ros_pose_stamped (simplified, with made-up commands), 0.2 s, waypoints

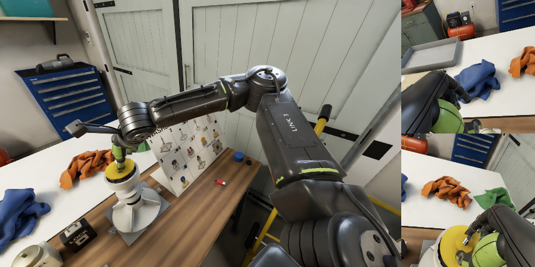R 501 -53 1054, 3 31 -95, 99 -13 -1, 14, tips 16 27 124, 15 68 126, 6 45 63, -10 43 56, -22 42 51. L 502 248 1062, 20 -28 -94, -82 -57 -1, 18, tips 15 -23 124, 15 -70 126, 6 -43 74, -10 -41 66, -22 -39 60. Base. Head -37 35. Camera 92 -52 1401, 65 -49 -58, -60 -80 0
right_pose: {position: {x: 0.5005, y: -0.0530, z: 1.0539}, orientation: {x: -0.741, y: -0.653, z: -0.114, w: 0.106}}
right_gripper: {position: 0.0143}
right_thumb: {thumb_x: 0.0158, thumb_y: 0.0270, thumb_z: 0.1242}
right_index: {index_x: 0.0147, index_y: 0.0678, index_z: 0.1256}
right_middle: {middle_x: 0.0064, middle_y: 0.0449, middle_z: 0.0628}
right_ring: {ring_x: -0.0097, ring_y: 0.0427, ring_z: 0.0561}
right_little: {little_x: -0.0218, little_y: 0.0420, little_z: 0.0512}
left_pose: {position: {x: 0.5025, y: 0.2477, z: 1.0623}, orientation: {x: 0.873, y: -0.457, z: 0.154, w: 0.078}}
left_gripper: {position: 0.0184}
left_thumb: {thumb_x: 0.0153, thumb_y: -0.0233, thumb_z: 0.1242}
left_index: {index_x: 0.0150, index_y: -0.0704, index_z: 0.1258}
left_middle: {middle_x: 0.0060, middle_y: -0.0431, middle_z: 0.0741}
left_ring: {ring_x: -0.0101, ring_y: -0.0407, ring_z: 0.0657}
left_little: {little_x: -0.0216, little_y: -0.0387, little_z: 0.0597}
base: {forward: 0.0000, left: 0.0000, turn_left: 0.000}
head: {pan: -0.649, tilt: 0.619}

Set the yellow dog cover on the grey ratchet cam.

right_pose: {position: {x: 0.5003, y: -0.0537, z: 1.0519}, orientation: {x: -0.742, y: -0.653, z: -0.111, w: 0.107}}
right_gripper: {position: 0.0001}
right_thumb: {thumb_x: 0.0158, thumb_y: 0.0350, thumb_z: 0.1222}
right_index: {index_x: 0.0157, index_y: 0.0598, index_z: 0.1236}
right_middle: {middle_x: 0.0063, middle_y: 0.0449, middle_z: 0.0625}
right_ring: {ring_x: -0.0098, ring_y: 0.0428, ring_z: 0.0556}
right_little: {little_x: -0.0213, little_y: 0.0415, little_z: 0.0516}
left_pose: {position: {x: 0.5026, y: 0.2475, z: 1.0623}, orientation: {x: 0.873, y: -0.457, z: 0.154, w: 0.077}}
left_gripper: {position: 0.0186}
left_thumb: {thumb_x: 0.0153, thumb_y: -0.0234, thumb_z: 0.1242}
left_index: {index_x: 0.0147, index_y: -0.0701, index_z: 0.1257}
left_middle: {middle_x: 0.0058, middle_y: -0.0435, middle_z: 0.0738}
left_ring: {ring_x: -0.0101, ring_y: -0.0408, ring_z: 0.0658}
left_little: {little_x: -0.0214, little_y: -0.0386, little_z: 0.0596}
